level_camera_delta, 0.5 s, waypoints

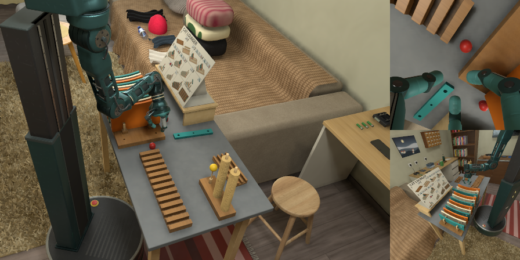R -45 1106 1257, 6 100 5, -47 -1 88, 39, tips 0 -28 152, 24 14 152, -24 14 153. Base. Camera 2014, 8 66 75, 99 -11 0

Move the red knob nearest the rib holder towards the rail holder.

R468593495487509513501t500500500i500500500m500500500 B500500500
